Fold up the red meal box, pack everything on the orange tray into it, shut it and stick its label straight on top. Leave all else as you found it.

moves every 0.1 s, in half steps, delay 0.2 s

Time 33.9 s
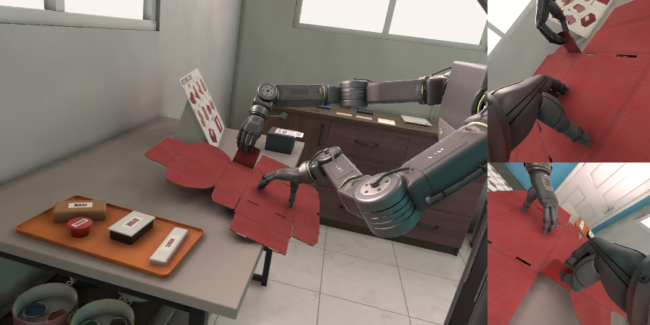C521 R518594532484598494477490403000t513529602i517538602m504539603r490540603l476541592e601543561 L539613495471595508581529449081t513511603i518411604m504410606r489410602l476412586e576570404

hold
Lt504491502
hold
Rt506537477i498481487r501495497 Lt504490502
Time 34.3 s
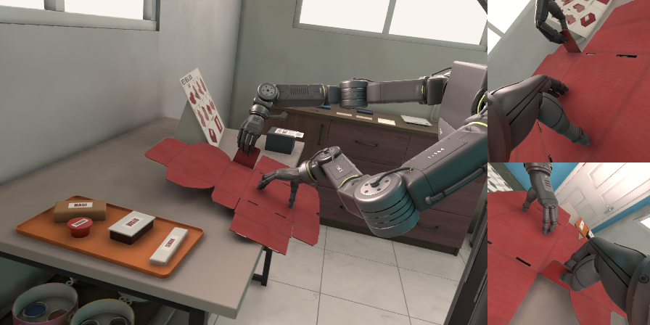C521 R518594532484598493477490403000t513527603i517536603m504537604r490539602l477539592e601543561 L539613495471596508581528449081t513511603i518411604m503410605r489410602l476412586e576570404

hold
Lt504492502m500502500
Rr500496498 Lt504493501
Lt504495501
Lt504496500
Lm499503500
hold
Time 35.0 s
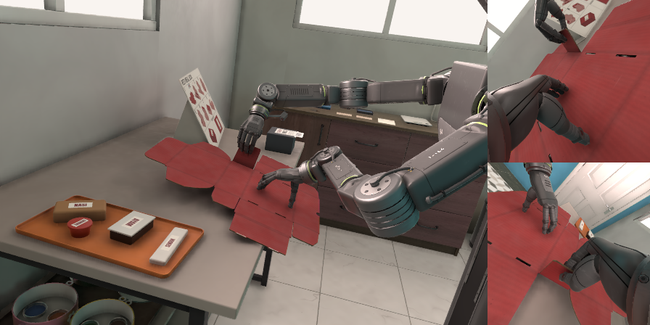C521 R518594532484598494477490403000t513527603i517536603m504537604r489539602l477539592e600543561 L540613495472596508581528449081t513510603i518411604m504409605r489410602l476412586e576570404

Lt505496501
Lt504496501m500503501
hold
Lt504495501
hold
Lm500502501
hold
Lt503495501
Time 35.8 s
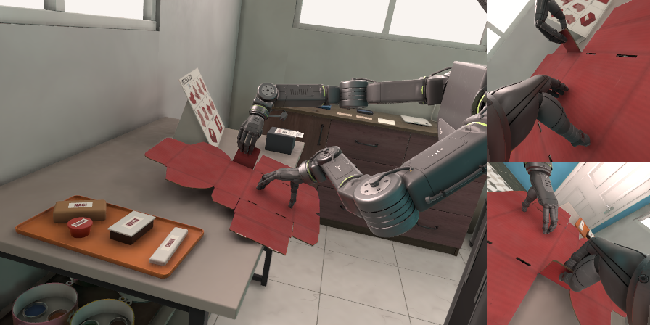C521 R518594532484598494477490403000t513527603i517536603m504537604r489539602l477539592e601543561 L539613495472596508581528449081t513512602i518411604m503410605r489410602l476412586e576570404

hold
hold
Rt507537478i498480487m502487492
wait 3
Lm501502501
hold
R500502500500500500500 L499512499
R501504499501496501500i498480486m502487490 L500514500499500499500
R507506498503492503500 L501516501498500493500
R515510495503488503500 L500516500497500486500
R525512494503486503500m502487491r501497499 L497518500495498482500m501503500
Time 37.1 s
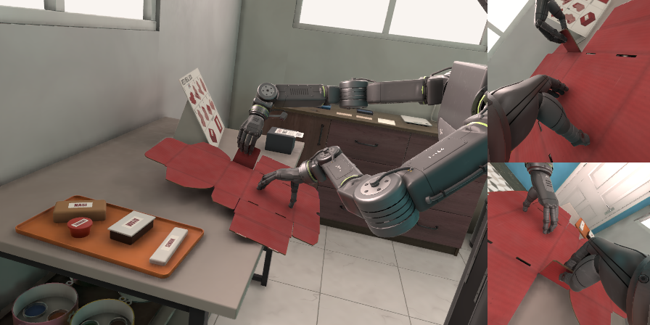C521 R518594532483598494478490403000t513527603i517535603m503537604r489538602l477539592e600543560 L540613495473596507582527449081t513511602i518411604m503410605r489410602l476412586e576570404

R531516494502484504500e519506524 L494518500492498476500
R534518491500486506500 L493520502492498473500m500504501
R535524489499490507500i498479486r500499500 L493520502491500472500m499504502
R535526484499498507500i497478485m502488492r500501501 L493522499489498471500
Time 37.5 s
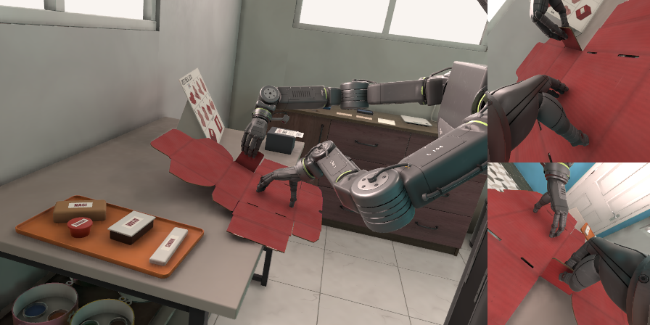C521 R522597531481598494487492401000t514527603i517536603m504536604r490536601l477539592e602544563 L540614495484599504584516449081t512511602i518411604m505410604r489410602l476412586e575569405

R536532479497512506500 L494522497491498472500t504496501
R533534477499524504500t505536478i497477484r501496498 L496522496492498476500
R532538472499534504500 Lm497499502
R529544470500542503500t505536478i497479487m502490494 L500524494495498487500t499502501
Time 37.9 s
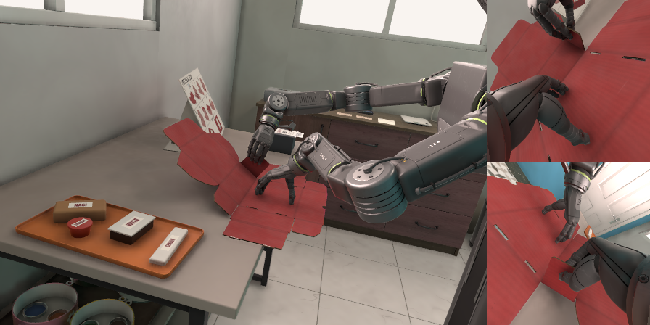C521 R527601529477597494486490401000t514528603i517537604m504535603r490537602l477539592e608547569 L539614496498600500585501448081t515509603i518411604m506414604r489410602l476412586e572566409

R522550471500546503500e529502528 L497524494t497503500m496499503
R512550473499546501500e515494517
R504546476497540503500e504494507 Lm496499504
R497542480496532502500e499498499
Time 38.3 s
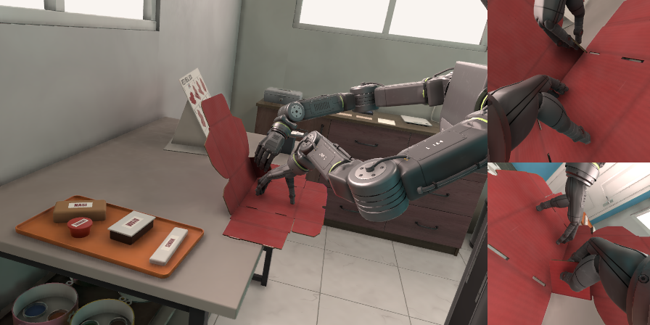C521 R532605525473596502462492408000t513529602i518539604m503536604r490535601l477539592e614547575 L540614496501600499586499448081t514510603i518411604m505411604r489410602l476412586e572566409

R493538487 Lm496500503
R493536493
R494536497 Lm496499502
R496538499497500497500
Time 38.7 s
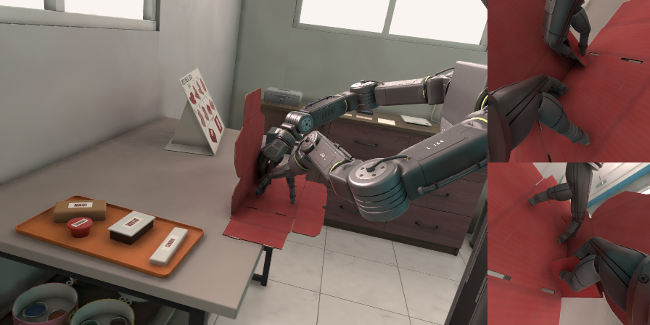C521 R533609522472596507447490416000t515529602i518539605m503535604r491533600l480538591e614545576 L540613496500600500585500448081t513510603i518411604m504411606r489410602l476412586e572566409

R493536499
Lm496500501
hold
hold
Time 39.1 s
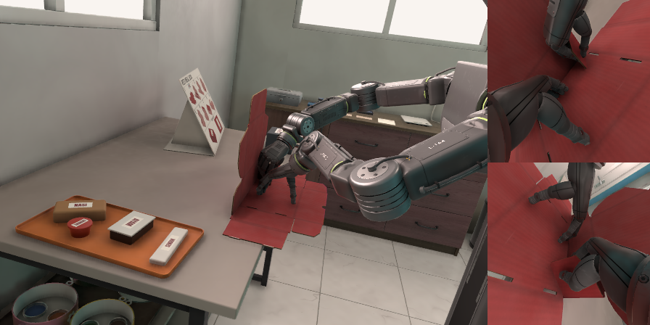C521 R533609522470595507446489416000t515529602i517539605m503535604r491533600l481538591e614546576 L541613496500600500585500448081t513510603i518411604m504410606r489410602l476412586e572566409

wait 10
Lm496500501
hold
hold
hold
hold
hold
Lm496501502
hold
hold
hold
hold
hold
hold
hold
hold
hold
L503508489498504496500t500490501i500509501m499506501r500505500l500503502
L515488484501508501500t500485501i500514501m500511500r500510500l500507504
L538462478506512508500t500484501i500515501m500514501r500512500l500509504e502488452
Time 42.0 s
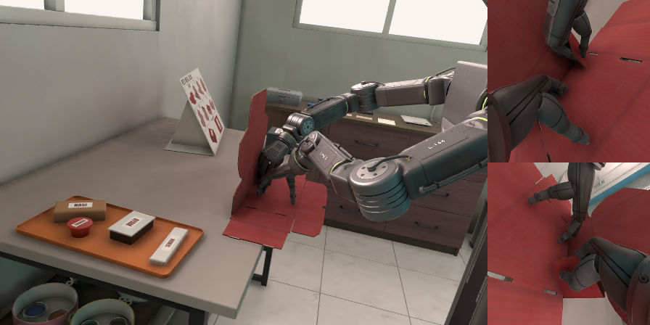C521 R533609522470595507446489416000t515529602i517539605m504535604r491533600l481538591e614546576 L541614496500600500585500448081t513510603i518412604m503410605r489410602l476412586e572566409

L556444476512514514500t500486500i500513500m500511500r500512500l501510504e506486442
L570460476516514521500t500494500i500505500m500511500r500512500l501509502
L573484478520514525500t500494500i500505500m500512500r500511500l500509501
L574498480523512528500t500493500i500503500m500501500r500506500l500507500
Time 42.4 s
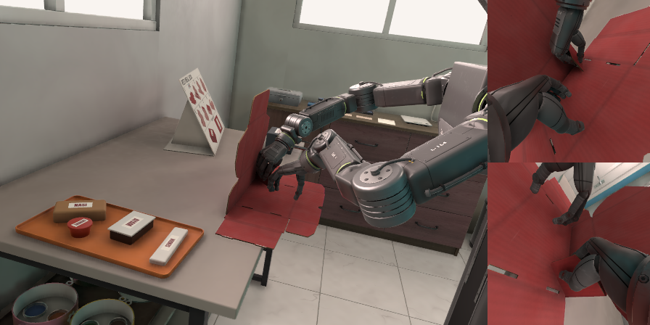C521 R532610522470595506447489416000t515530601i517539605m503535604r491533600l482537591e615547576 L547607492493600505581508442052t513491604i517430605m503424605r490425602l477423591e573565402

L574496480525512529500t501478496i500512499m500502499r500503500
L576492478525512529500t500498500i500502500m500502500
L576492478525512529500t501487497i500508499m500509499
L569498483528514529500t499511501i500496500m500503500e557522449
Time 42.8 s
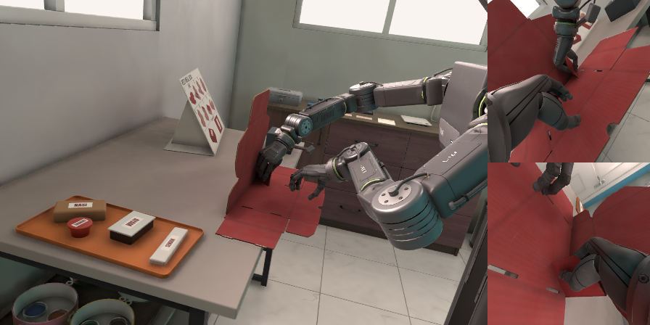C521 R532610522470595506447489416000t515530601i517539605m503535604r491533600l482537591e615547576 L560605489477596519574529439030t513477603i517438605m503430605r490433602l477432591e580569392

L558506486529514528500t499509501
L544514489529514528500
L537522491529514528500
L535522492528514526500
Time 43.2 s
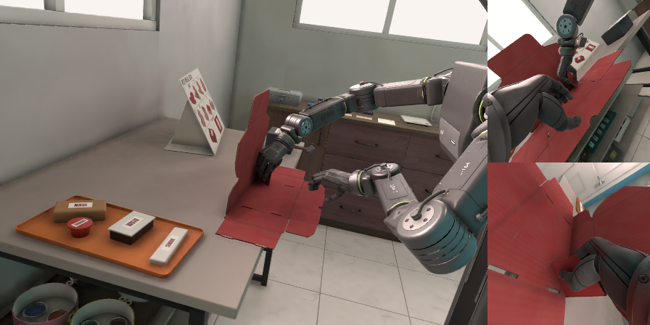C521 R532610522470595506447489416000t515530601i517539605m503535604r491533600l482537591e614547576 L571605487464586536562551440037t513484604i517436605m503435605r490434602l477432591e589573383

L535522492528514526500
L528528494529514525500
L517540494529512525500e534516493
L498554496527512523500
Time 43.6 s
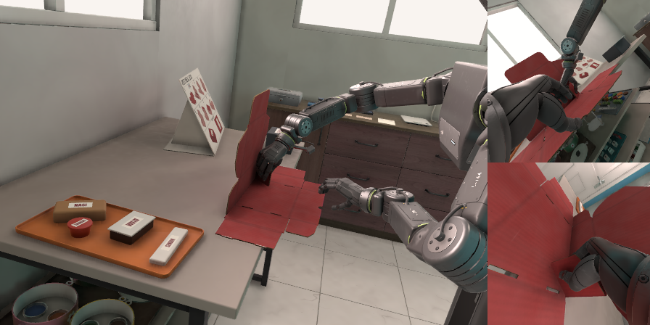C521 R532610522470595506447489416000t515530601i517539605m503535604r491533600l482537591e614547576 L577607486454572553547570446039t512486604i517435605m503434605r490434602l477432591e599576377

L480556501526510522500
L459538508520508516500
L444508513513506510500
L456472511
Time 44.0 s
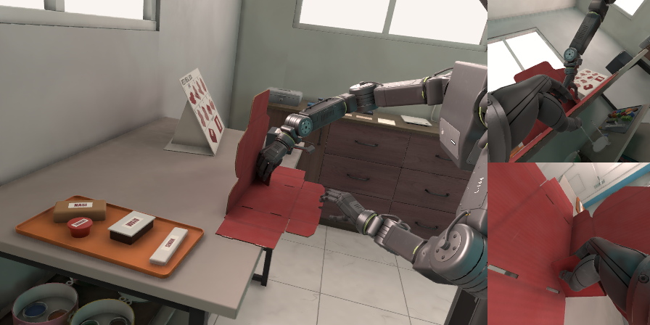C521 R532610522470595506447489416000t515530601i517539605m503535604r491533600l481537591e614547576 L576615486449555566534583456040t512486604i517435605m503434605r490434602l477432591e603580378

L478444506496500496500
L483432506486498489500
L475430512478498482500
L462436517473496479500t500498500e457466495
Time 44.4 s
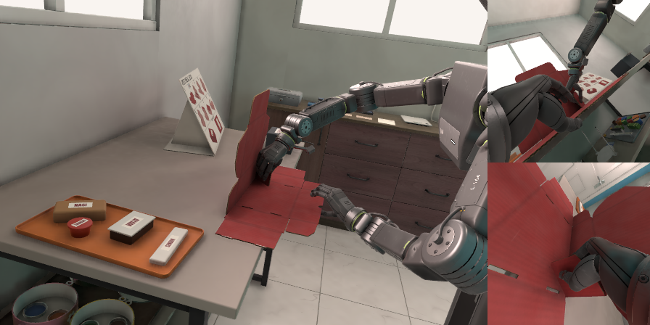C521 R532610522470595506447489416000t515530601i517539605m503535604r491533600l481537591e615547576 L570610487449553568532585457041t512488604i517435605m503434605r490434602l477432591e601579379

L452442521471496478500t500495500
L445452523468496475500t499492500
L437464526468496475500t499490500
L434476526467494474500t498489499
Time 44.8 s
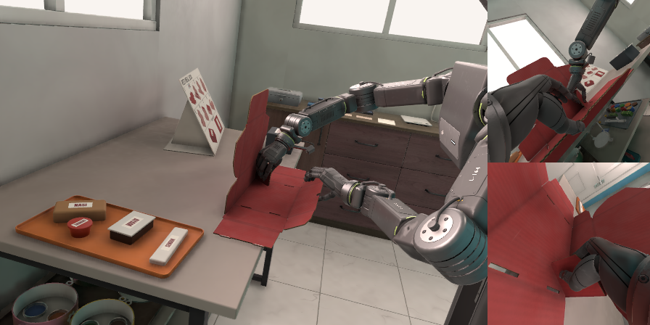C521 R532610522471595506447489416000t515530601i517540605m503535604r491533600l481538591e614547576 L564600490455569557543573446047t514494605i517435605m503434605r490434602l477432591e595574378

L431490526467492474500t498489499
L429500526468492473500t498489499
L426514526470490474500e434448558
L426526523470490474500t498492499
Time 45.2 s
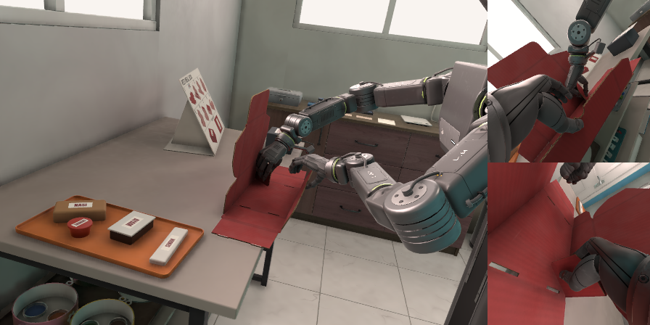C521 R532610522471595506447489416000t515530601i517540605m503535604r491533600l481538591e614547576 L554596493465584541555554436042t513489604i517435605m503434605r490434602l477432591e581565384

L431538520471490475500t498494500
L444540518475492479500t498496500
L459534514484494485500t498498500
L483514503491496492500t498500500
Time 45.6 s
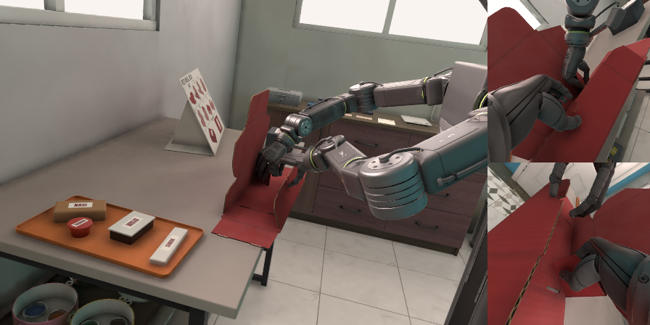C521 R532610522471595506447489416000t515530601i517540605m503535604r491533600l481538591e614547576 L543601497478594524565533431035t513482604i517435605m503434605r490434602l477432591e571557394

L505496486497498497500t498502500
L528482450503500503500t498503500
L542476415507500507500t498504500
L545486394510500510500t498503500
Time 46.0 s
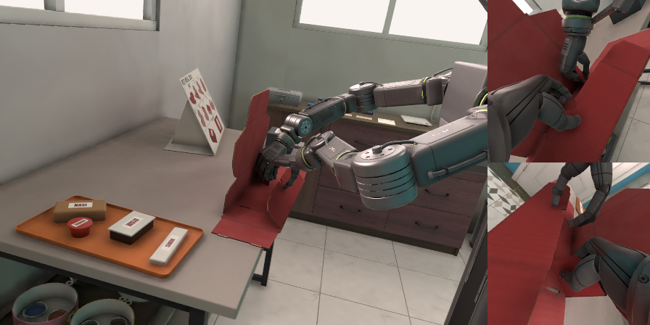C521 R532610522470595506447489416000t515530601i517540605m503535604r491533600l481538591e614547576 L542602496482597518568526431035t513482604i517435605m503434605r490434602l477432591e569555398

L538502387512500511500t498502501e566490384
L521520382513500512500t499502501e576484385
L507532380512500511500
L499534394510500510500t501500500
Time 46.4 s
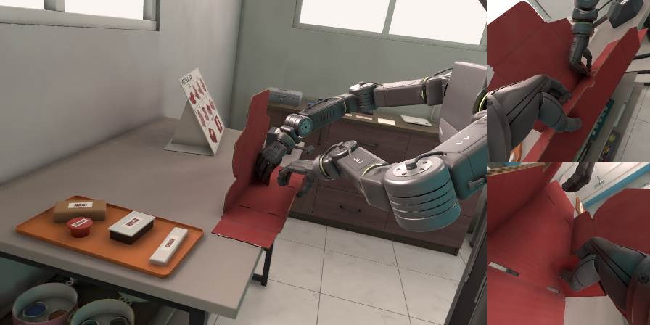C521 R532610522471595506447489416000t515530601i517540605m503535604r491533600l481538591e614547576 L548600479476594524566534433040t511487605i517435605m503434605r490434602l477432591e577554381

L498528418509500508500
L500518450
L499510477
hold
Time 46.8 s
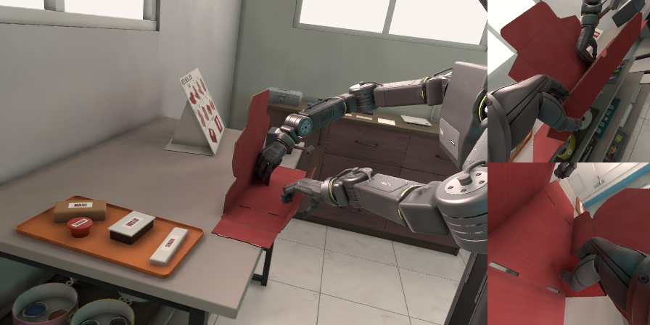C521 R532610522471595506447489416000t515530601i517540605m503535604r491533600l481538591e614547576 L549605462471591530564542435040t512487605i517435605m503434605r490434602l477432591e590551365

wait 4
L496502502
L493504502
L493504502
hold
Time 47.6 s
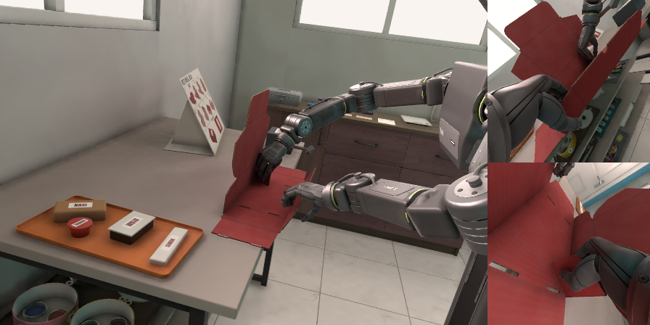C521 R532610522471595506447489416000t515530601i517540605m503535604r491533600l481538591e614547576 L549606460470591530564542436040t512487605i517435605m503434605r490434602l477432591e592550363

hold
L496502502
L483500503501502499500t501506499i500494500m500494500r500494500l500494500
L469496506503504497500t501512499i500488500m500489500r500489500l500490499
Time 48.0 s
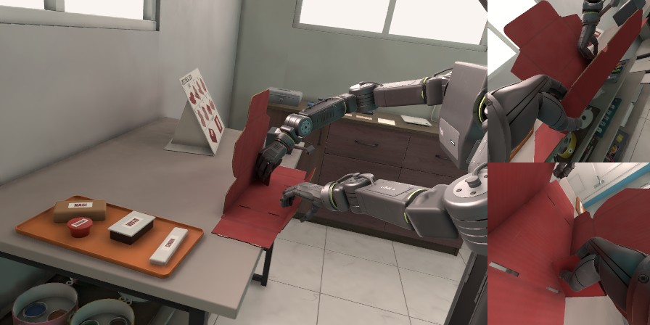C521 R532610522471595506447489416000t515530601i517540605m503535604r491533600l481538591e614547576 L548606460470591530564542436040t512487605i517435605m503434605r490434602l477432591e592551363

L448492508506504497500t500516500i500484500m500484500r500485500l500487497
L432488513507504496500t500517499i500486500m500483500r500486500l500487495
L428488512506506494500t500513499i500490500m500487500r500487500
L430488513505506491500i500493499r500493500l499495497
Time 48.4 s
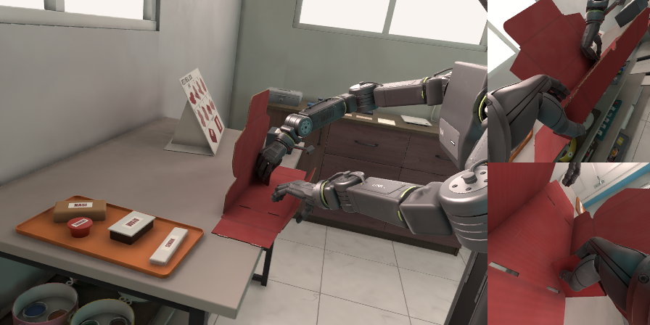C521 R532610522471595506447489416000t515530601i517540605m503535604r491533600l481538591e614547576 L543605461472590533563543435068t512501605i518420605m503420605r489420603l477420589e590550364

L431490520504504487500t500504499r500496500
L433494533502502483500
L439496547499504477500l501500500e428450564
L449498556495504473500l501501501
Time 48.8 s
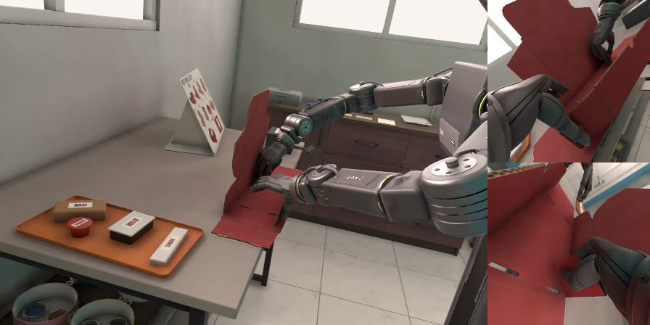C521 R532610522471595506447489416000t515530601i517540605m503535604r491533600l481538591e614547576 L531603464479591536564541435081t513512603i518412605m503411605r489410603l476413586e584547368

L461498565489504471500t499498500
L475500570485504469500t499498501l500499500
L493498571484506471500t500497501
L510494568484506474500
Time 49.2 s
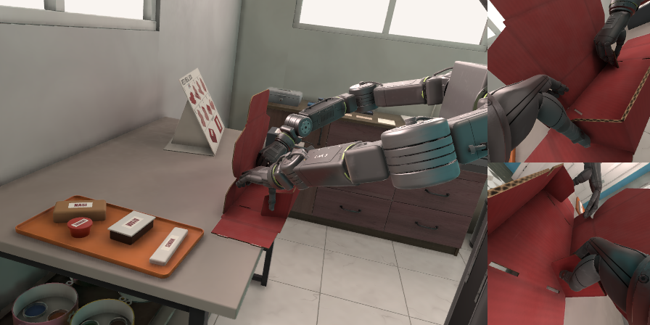C521 R532610522470595506447489416000t515530601i517540605m503535604r491533600l481538591e615547576 L524603474495594534567529432081t512513602i518413605m503411605r489410603l477413586e571538381

L530494567485504481500r500500499l499497498
L541496561487502485500t502497501l499496498
L529502528491496489500l499496497
L505506483497490492500l499498499e501492496
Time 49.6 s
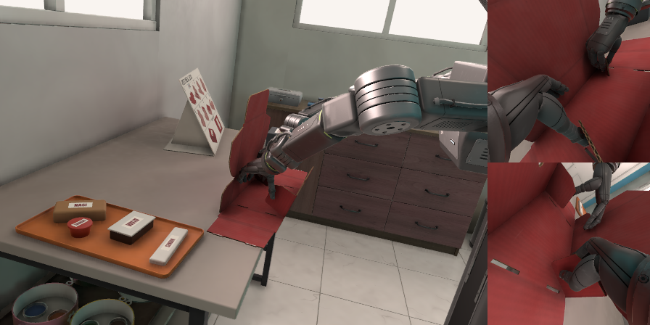C521 R531610522471595506446489416000t515530601i517540605m503535604r491533600l481538591e614547576 L526602485509596526569513428081t511511603i518413605m503411605r489410602l477414587e562523398

L480510437500482492500t503499500
L468512412504474490500
L465514400504470487500
L466514402505468489500t500501499e528516427
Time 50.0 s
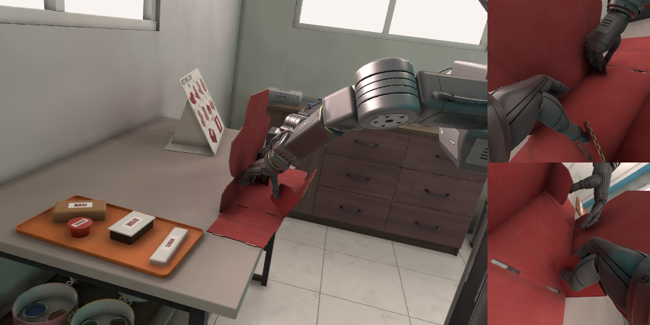C521 R531610522471595506447489416000t515530601i517540605m503535604r491533600l481538591e614547576 L527603481513596524574507433081t513508604i518413605m503411605r489410602l476412586e562521400

L467512413505468489500t499502500e527526434
L468510426508468488500e527532443
L472506437508468488500e527530448
L476506441510468490500e526524455
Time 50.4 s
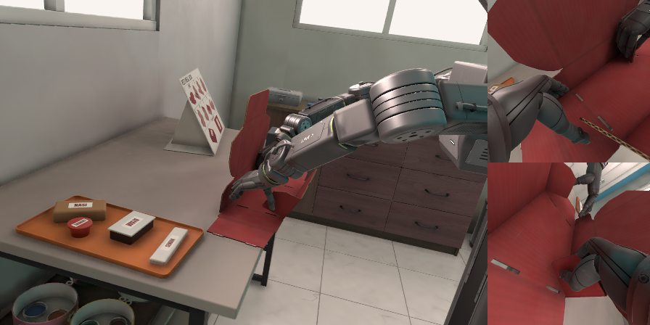C521 R531610522471595506447489416000t515530601i517540605m503535604r491533600l481538591e614547576 L521605465514594531586504448081t513510603i518412605m503411605r489410602l476412586e566523388

L468506447508472491500e519518468
L454504459507478493500e505510491
L440504490504486496500e489512520
L437500523e478516540
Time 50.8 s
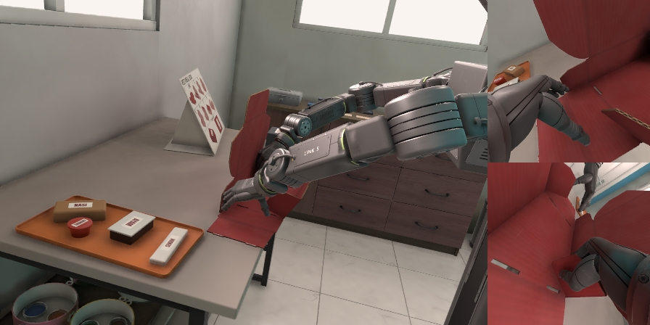C521 R531610522471595506446489416000t515530601i517540605m503535604r491533600l481538591e614547576 L516606455514591538594501465081t513511603i518412605m503411605r489410602l476412586e570527380

L463500550e476514546
L497500561e483510536
L534500543e500510503
L557500516e516518471
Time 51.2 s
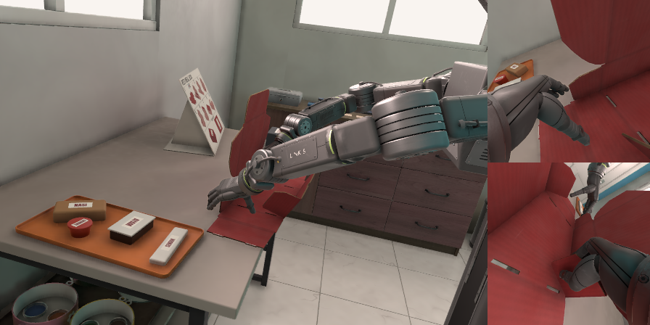C521 R531610522471595506447489416000t515530601i517540605m503535604r491533600l481538591e614547576 L508606459514591540595500469081t513510603i518412605m503411605r489410602l476412586e567529385

L571502495
L575500497
L563500524i501499500
L548500554
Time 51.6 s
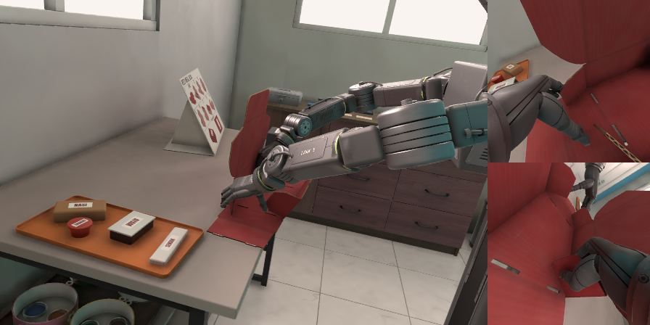C521 R531610522471595506447489416000t515530601i517540605m503535604r491533600l481538591e614547576 L518606462513591540595500469081t513510603i517412604m503411605r489410602l476412586e569532383

L536500578i501499500
L531500590
L529502591i503502501e475520556
L529502588i506502501e476516554
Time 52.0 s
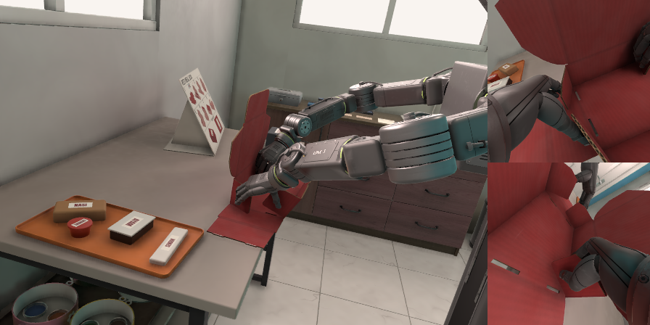C521 R531610522471595506446489416000t515530601i517540605m503535604r491533600l480538591e614547576 L525606470512591540595500470081t512510603i513408603m503411605r489410602l476412586e571536381

L528502581i509503502e479514551
L520502563t503501500i506501501e484512543
L509502537i505498500
L502502507i504497499
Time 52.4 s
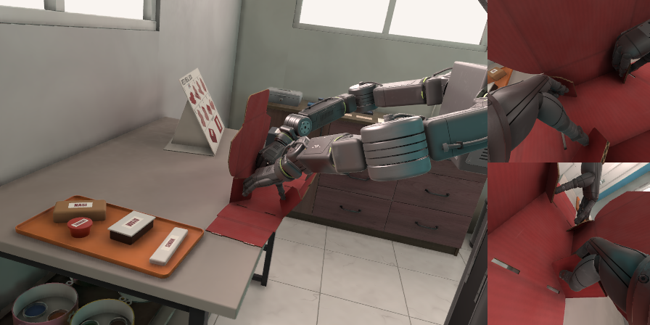C521 R531610522471595506447489416000t515530601i517540605m503535604r491533600l481538591e614547576 L530606484513591540595500470081t512510603i517414605m503411605r489410602l476412586e567540390

L486502459i503497499
R504522498 L471500417
R504512498 L467500407i500497499
R504500498 L473500424e519478454
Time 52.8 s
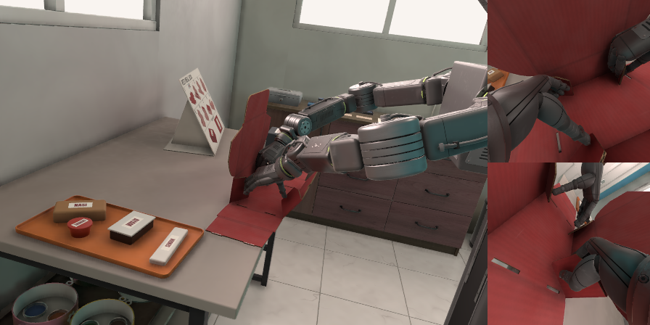C521 R531610522471595506447489416000t515530601i517540605m503535604r491533600l481538591e614547576 L530606483513591540595500469081t514511603i521412605m503411605r489410602l476412586e566540392

R504498498 L486500456i499499500e511484474
R503502497 L495500479t499500500i497501500e504490490
R503514497
R503526497 L503500497
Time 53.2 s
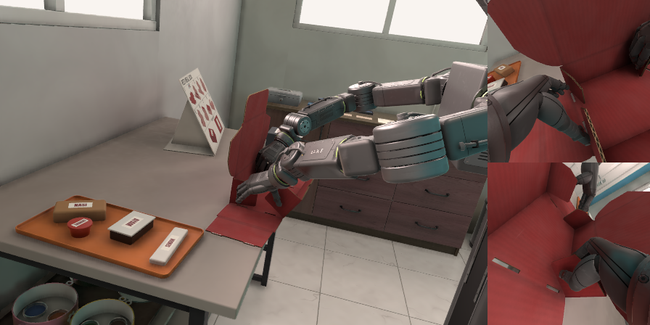C521 R532610522472596506447490416000t516530601i518540605m503535604r491533600l480539592e615546577 L525606471513591540595500469081t514511603i521410604m503411605r489410602l476412586e570537383

R503528497 Li499500500
hold
hold
hold
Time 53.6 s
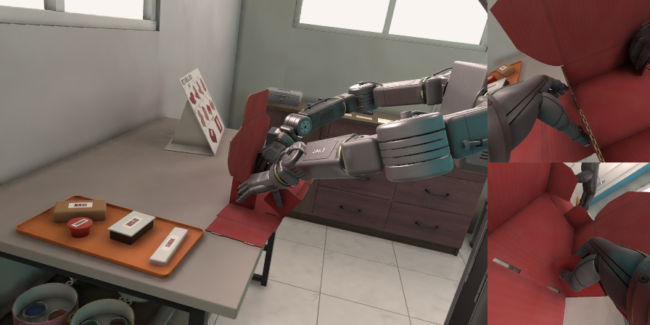C521 R532610522471596506447489416000t515530601i517540605m503535604r491533600l479539592e615547576 L526606470513591540595500469081t513511603i518411604m503411605r489410602l476412586e570536382

hold
L499476501
L497452500
L496430496497502500500
R503524497 L494426492493506502500
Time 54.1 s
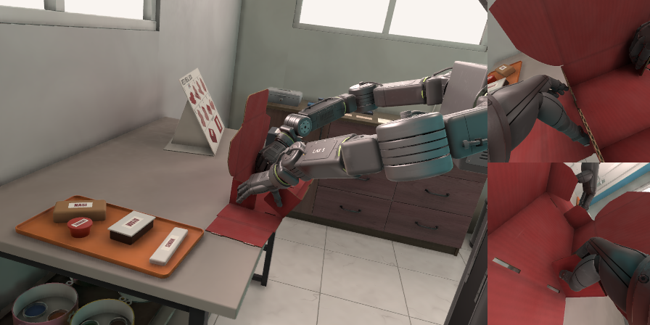C521 R532610522471596506447489416000t516530601i517540605m503535604r491533600l479539592e615547576 L526605471513591540595500469081t512511603i518411604m503411605r489410602l476412586e570536383

L488440483487512505500
R501522499 L484458474480520509500e498450496
L479476464473524511500
L476488458469528512500
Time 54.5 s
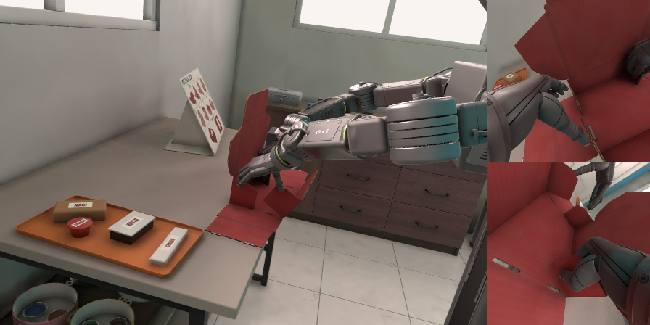C521 R532610522471596506447489416000t516530601i517540605m503535604r491533600l479539592e614547576 L525593469513592537594500466081t512511603i518411604m503411605r489410602l476412586e570528380

R503522497 L475496457469528512500
L473498455468530514500
R503520497 L475500454466530512500
L475500454466530512500
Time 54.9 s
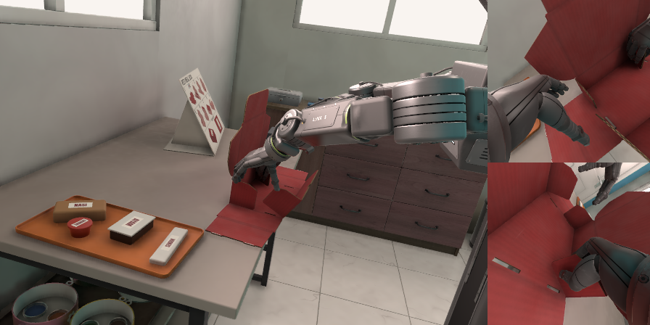C521 R532610522471596506447489416000t516530601i517540605m503535604r491533600l480539591e614547576 L521590462511598519588500452081t512511603i518411604m503411605r489410602l476412586e570522380

L475500454466530512500
L475500454468530514500e497478509
R503518497 L473504458468528514500e496482510
L469510465471526513500
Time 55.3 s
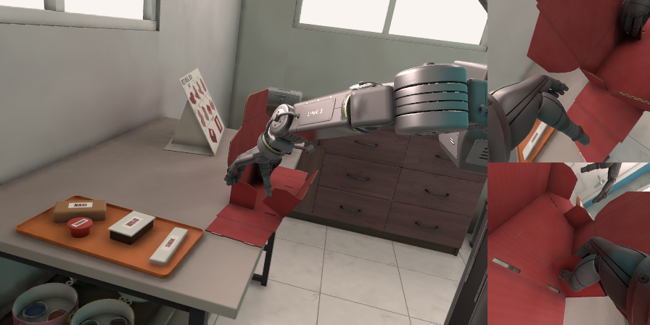C521 R532610522472596506447489416000t516530601i517540605m503535604r491533600l480539591e615547576 L517590453505600498578495437081t512511603i518411604m503411605r489410602l476412586e570518381

L466524481476520511500
L459540497482516508500
R503516497 L452556515
L451566528
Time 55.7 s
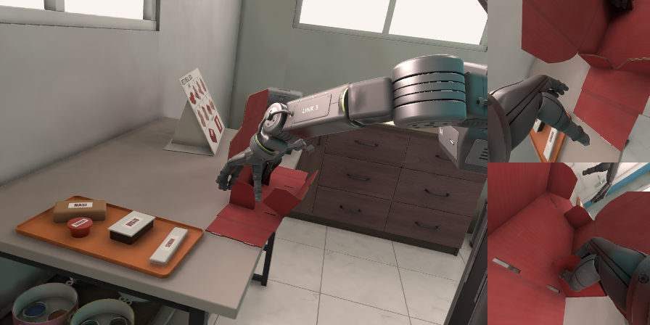C521 R532610522472596506447490416000t516530601i517540605m503535604r491533600l480539592e615547576 L511592446495598481568489427081t512511603i518411604m503411605r489410602l476412586e569516383

L458570529
L469566523
R503514497 L483556515
L493544507
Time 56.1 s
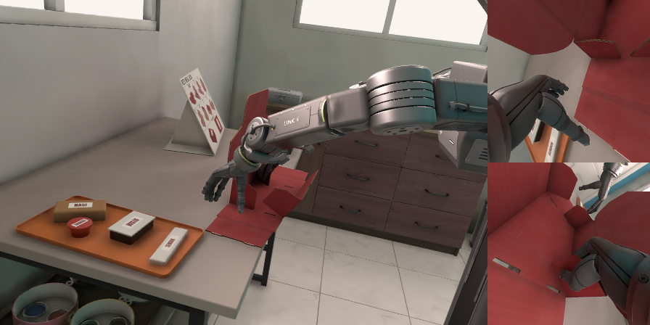C521 R532610522472596506447490416000t516530601i518540605m503535604r491533600l480539592e615546576 L503602450493597476565486425081t512511603i518411604m503411605r489410602l476412586e564522392

L497528503
hold
hold
hold
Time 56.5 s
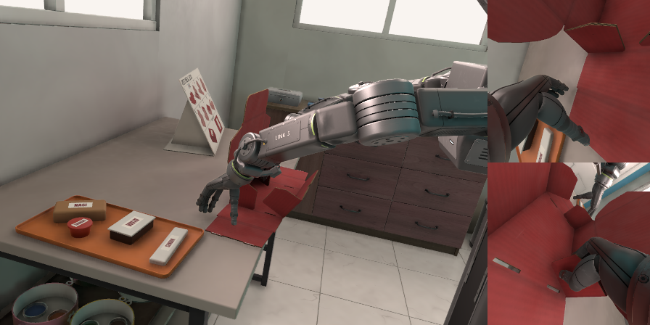C521 R532610522472596506447490416000t516530601i518540605m503535604r491533600l480539592e615546576 L501610451493597476565486425081t512511603i518411604m503411605r489410602l476412586e563528397

hold
hold
Le499496504
L504500498
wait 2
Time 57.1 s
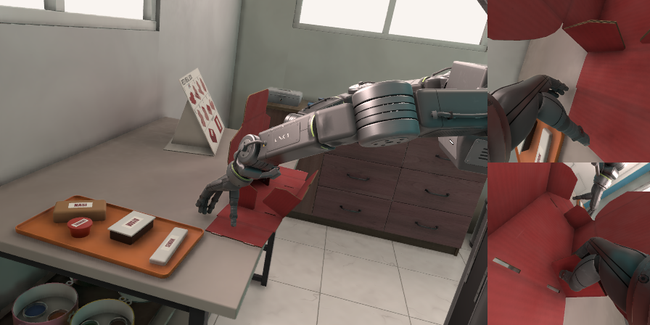C521 R532610522472596506447490416000t516530601i518540605m503535604r491533600l480539592e615546576 L501611451493597477565487425081t512511603i518411604m503411605r489410602l476412586e563528397

hold
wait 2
L499502499
L500506497
L500508497
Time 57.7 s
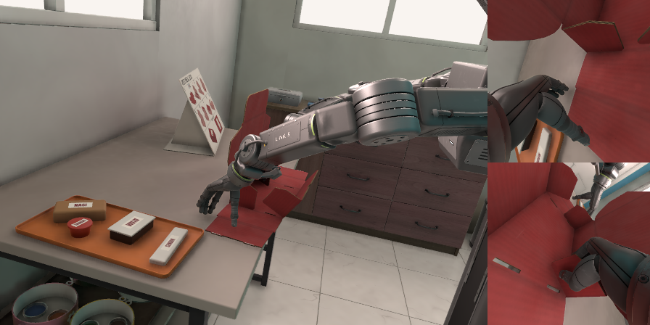C521 R532610522472596506447490416000t516530601i518540605m503535604r491533600l480539592e615547576 L501611451493597477565487425081t512511603i518411604m503411605r489410602l476412586e563527397

L503508497
L510508496
L518508492500498500500
L525508488500496500500
